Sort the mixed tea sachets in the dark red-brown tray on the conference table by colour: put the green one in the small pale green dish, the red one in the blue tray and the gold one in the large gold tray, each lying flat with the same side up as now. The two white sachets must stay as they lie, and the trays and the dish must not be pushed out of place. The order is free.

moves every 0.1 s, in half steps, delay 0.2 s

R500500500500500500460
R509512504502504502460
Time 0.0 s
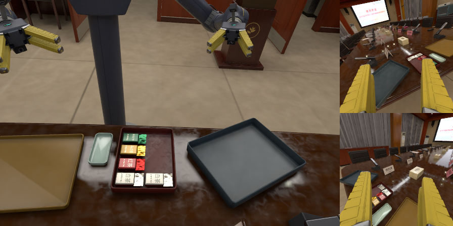C541 R416571381571510431430508429110e300597454 L556585440474520406405511529110e564605576

R524532511505510507460
R543556519510518512460
R554572525513524515460
R560580526513526515460e617584508
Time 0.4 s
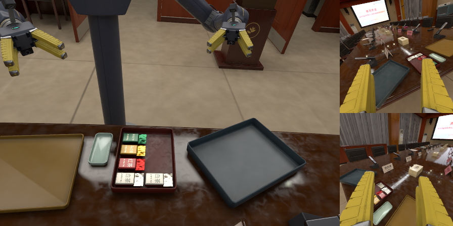C541 R419576382567514427426508433093e304601454 L556585440474520406405511529110e564605576

R562582528515528515460
R564584529518528514460
R564582529518528514460
R562582528518528514468
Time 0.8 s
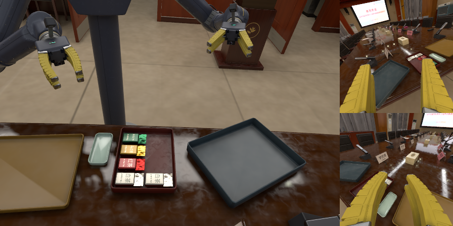C541 R432594388550529419414506449039e327617455 L556585440474520406405511529110e564605576

R563582531518526512500e633556550
R563582531520526510500
R563582531520528510500
R564582529520526510500
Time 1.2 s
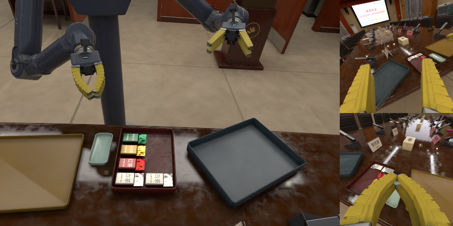C541 R446612394531544416406504467000e355630463 L556585440474520406405511529110e564605576

R563582531521526508500
R563582531519524506500
R563580533518522503500
R558568528514516503500e566494525
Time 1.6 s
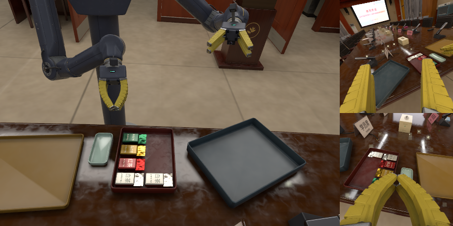C541 R460630400511558420401501487000e380636475 L556585440474520406405511529110e564605576

R548550524508508502500e535488499
R530530514
R511512506
hold
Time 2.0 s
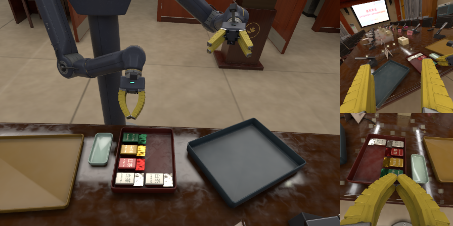C541 R472643406502565424400500497000e395635480 L556585440474520406405511529110e564605576

hold
R501502496500500500500
R502508480
R501516462
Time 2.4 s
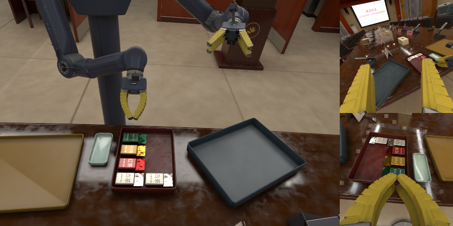C541 R472644406502565424400500497000e395635480 L556585440474520406405511529110e564605576

R500524447
R501530441
R502534458
R502530478
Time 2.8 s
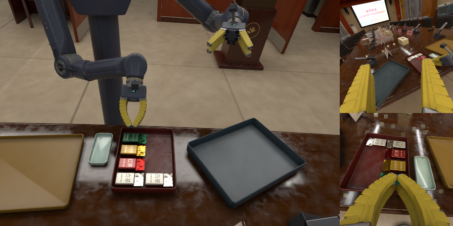C541 R473648397502565424400500497000e395632475 L556585440474520406405511529110e564605576

R511518494
R518510500
R524506503
R526504505
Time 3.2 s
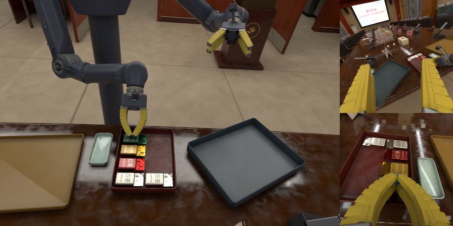C541 R474653392502565424400500497000e394630470 L555585440474520406405511529110e564605576

R526504503
R526504503
R526504503
R520502500
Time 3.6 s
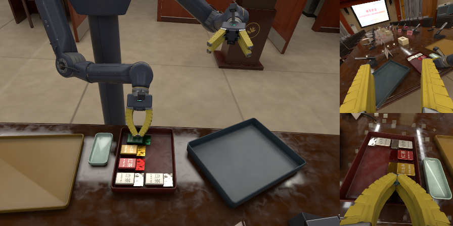C541 R479653393502565424400500497000e399628470 L556585440474520406405511529110e564605576

R505488487
R485476471
R465480448
R456496434498498500500
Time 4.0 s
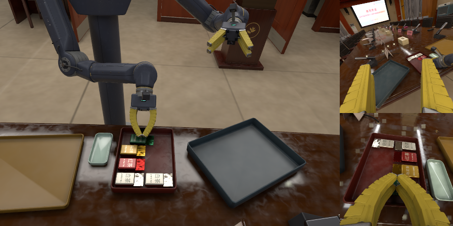C541 R482651391502565424400500497000e402626469 L556585440474520406405511529110e564605576

R462514442
R478524467
R500516488
R515510499
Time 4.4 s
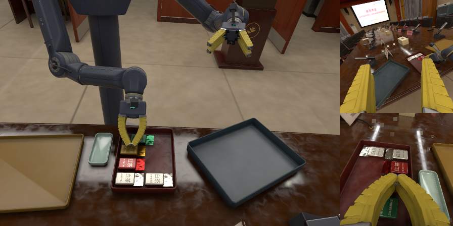C541 R474652379503564423400500496000e396624462 L556585440474520406405511529110e564605576

R524506503
R528504503
R526502503
R526504503
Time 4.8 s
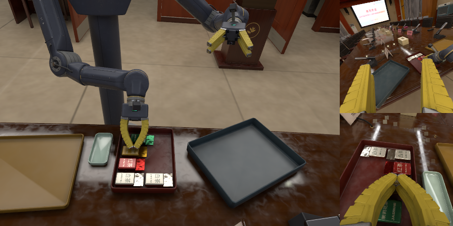C541 R477653379503564423400500496000e397623461 L555585440474520406405511529110e564605576

R526504503
R524502501
R506490489
R485478471
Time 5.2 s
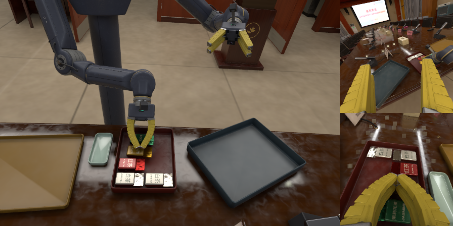C541 R483653379503564423400500496000e403620461 L556585440474520406405511529110e564605576

R466480444
R456494430498500500500
R462514442
R478524465
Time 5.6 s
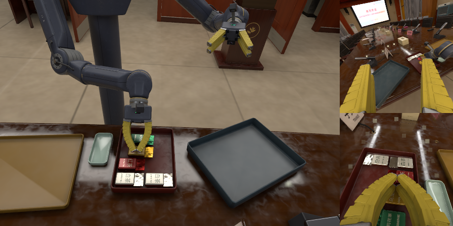C541 R478650370502564423400500497000e401618457 L556585440474520406405511529110e564605576

R501518486
R516508499
R524506505
R526504505
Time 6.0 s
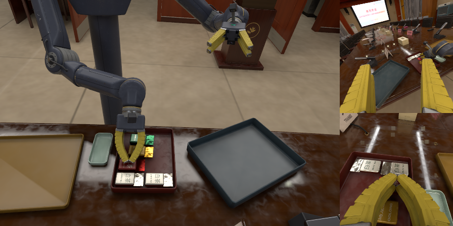C541 R475653364503564423400500496000e399615453 L556585440474520406405511529110e564605576

R526504505
R526506505
R526504505
R524500505
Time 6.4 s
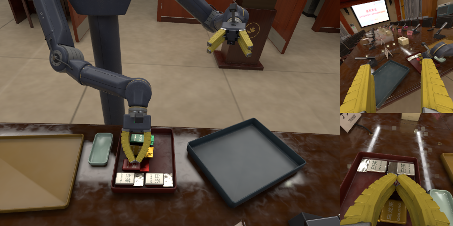C541 R480653364503564423400500496000e403613453 L556585440474520406405511529110e564605576

R516486503
R506472503498500498540
R495476513500500498540
R489490524502500500540
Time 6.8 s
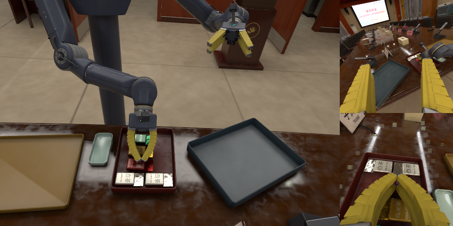C541 R484651365503564423400500496000e408611453 L556585440474520406405511529110e564605576

R488498528502500500540
R488500530502500500540
R488498532502500500540
R486498532502502500540
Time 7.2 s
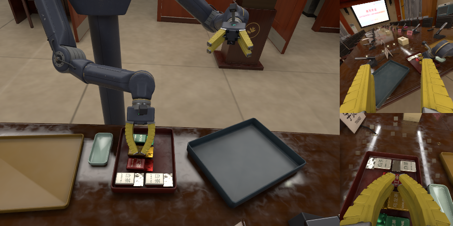C541 R482649370503565424400500496013e405614455 L556585440474520406405511529110e564605576

R486498528502502500531
R489500524e488514510
R495500515
R499500506
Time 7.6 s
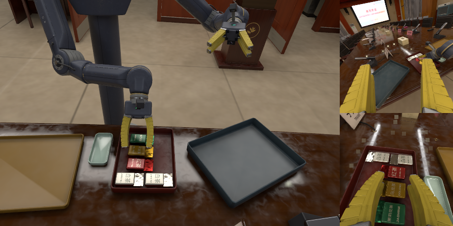C541 R479648377503566425400501496065e401620460 L556585440474520406405511529110e564605576

hold
hold
R500514498500504500500
R501526496500510500500
R501528496
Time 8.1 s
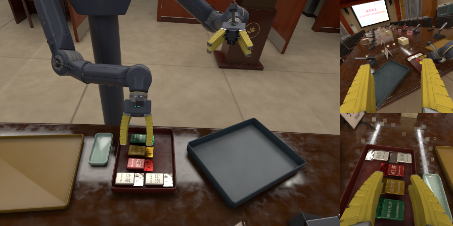C541 R479648378503566425400500497065e400621460 L556585440474520406405511529110e564605576

R498526498
R496516499
hold
hold
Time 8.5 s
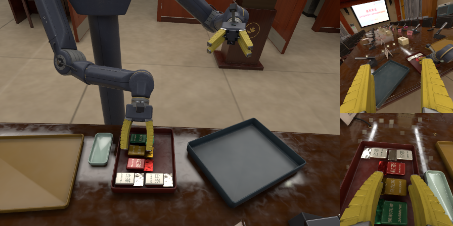C541 R479654378499566425400500501065e402620461 L556585440474520406405511529110e564605576

R500502500500500500479
hold
R500500500
hold
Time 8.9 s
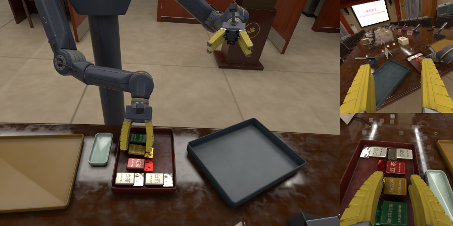C541 R479654378499566425400500501065e402620461 L556585440474520406405511529110e564605576

hold
hold
hold
R500500500
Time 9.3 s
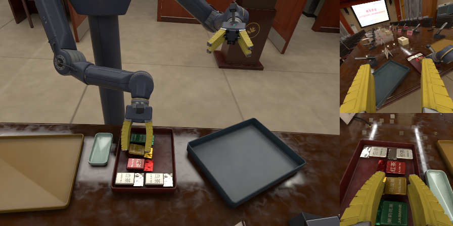C541 R479654378500566425400500501056e402620461 L556585440474520406405511529110e564605576

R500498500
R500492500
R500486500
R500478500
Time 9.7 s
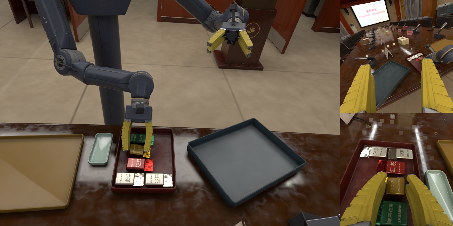C541 R479654378499566425400500501048e402620461 L556585440474520406405511529110e564605576

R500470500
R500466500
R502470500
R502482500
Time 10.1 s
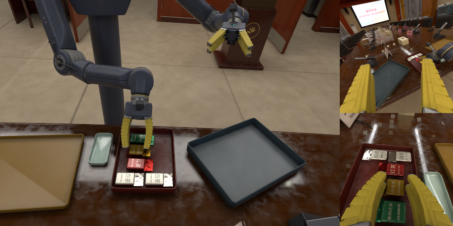C541 R479650378500566425400500501052e402620461 L556585440474520406405511529110e564605576

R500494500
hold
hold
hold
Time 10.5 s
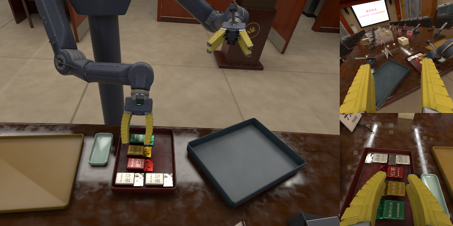C541 R479645378499566425400500501052e403620461 L556585440474520406405511529110e564605576

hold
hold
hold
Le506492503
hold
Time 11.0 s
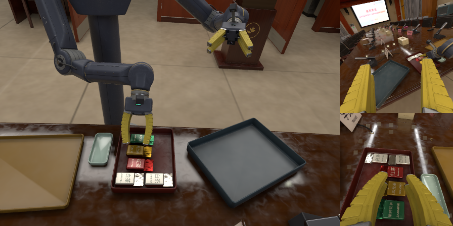C541 R479645378499566425400500501045e403620461 L556585440474520406405511529110e564605576

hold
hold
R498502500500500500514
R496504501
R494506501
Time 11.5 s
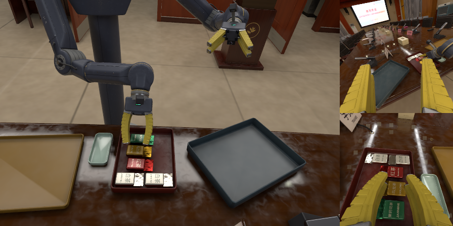C541 R479645378499566425400500501045e403620461 L556585440474520406405511529110e565604576

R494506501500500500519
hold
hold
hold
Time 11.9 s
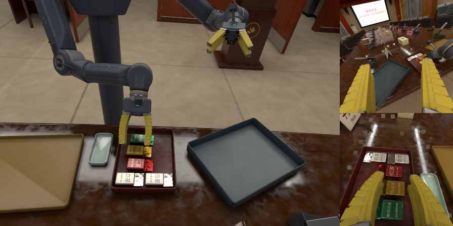C541 R478647378499566425400500501065e402620461 L556585440474520406405511529110e564604576

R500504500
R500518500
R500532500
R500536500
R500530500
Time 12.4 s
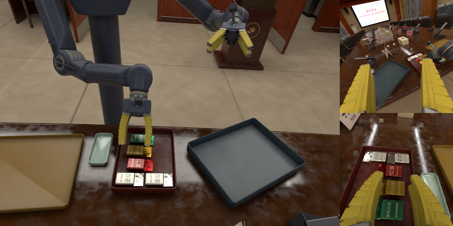C541 R478648378499566425400500501065e402621461 L556585440474520406405511529110e564604576

R500518500
hold
hold
R500500500500500500479
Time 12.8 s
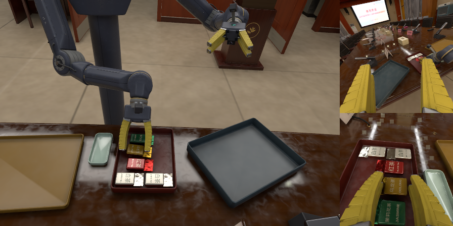C541 R478654378499566424400500501065e401621461 L556585440474520406405511529110e564604576

hold
hold
hold
hold
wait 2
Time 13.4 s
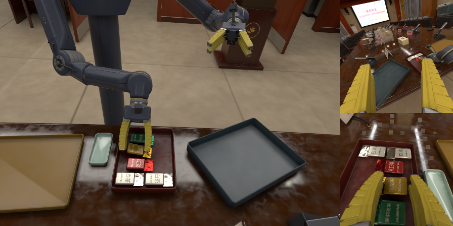C541 R478655378499565424400500501061e401621461 L556585440474520406405511529110e564604576

hold
hold
R498500500
R500498500
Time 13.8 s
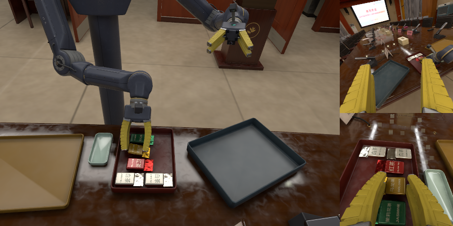C541 R478654378500566424400501501050e401621461 L556585440474520406405511529110e564604576

R500492500
R500486500
R500478500
R500470500
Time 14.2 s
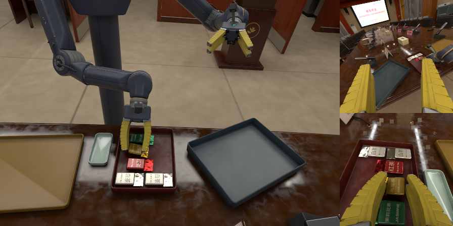C541 R478654378499566424400500501048e401621461 L556585440474520406405511529110e564604576

R502466500
R500468500
R500480500
hold
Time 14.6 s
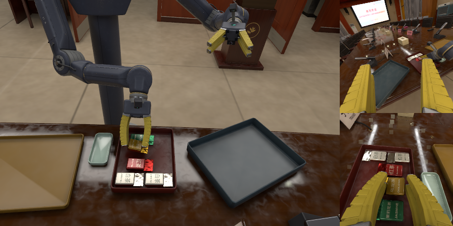C541 R478648378500566424400500501047e401621461 L556585440474520406405511529110e564604576

hold
R473492495500496500500
R443484489502494500500
R416482484502492500500
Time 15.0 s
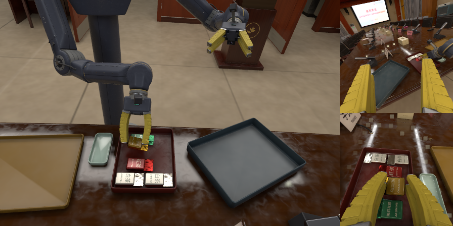C541 R478645378499566424400500501047e402621461 L556585440474520406405511529110e564604576

R400484481500490500500
R392490481500490500500
R390494479502490500500
R392498479502490500500
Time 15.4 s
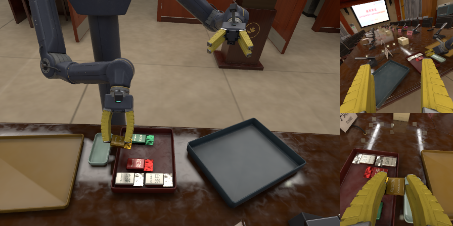C541 R461642375504566425400500495047e385625459 L556585440474520406405511529110e564604576

R390502481502490500500
R390502481502490500500
R392502479502490500500
R394510479500490500500
